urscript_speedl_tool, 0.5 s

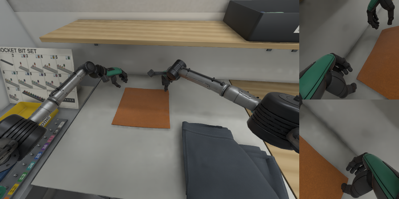R 81 446 547, -1 100 9, -6 -9 99, 35, tips 15 22 124, 21 72 125, 4 72 126, -13 73 122, -27 75 109. L -172 441 576, 18 97 19, -65 26 -71, 31, tips 14 -24 124, 21 -70 125, 4 -70 125, -13 -70 122, -28 -72 109. Base. Head 8 38. Camera 1296, -1 71 70, 100 2 0

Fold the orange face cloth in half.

speedl(in_tool([-0.004, 0.009, -0.018, 0.04, 0.00, 0.04]), a=5) # right
rq_move(169) # right
set_thumb([0.000, 0.003, 0.000]) # right
set_index([0.000, -0.002, 0.000]) # right
set_middle([0.000, 0.000, 0.000]) # right
set_ring([0.000, -0.003, 0.000]) # right
set_little([0.000, -0.005, 0.000]) # right
speedl(in_tool([0.017, -0.025, -0.010, -0.26, -0.09, -0.51]), a=5) # left
rq_move(171) # left
set_thumb([0.000, 0.000, 0.000]) # left
set_index([0.000, 0.000, 0.000]) # left
set_middle([0.000, 0.000, 0.000]) # left
set_ring([0.000, 0.000, 0.000]) # left
set_little([0.000, 0.000, 0.000]) # left
set_base([0.000, 0.000, 0.000])
set_head([0.00, 0.00])
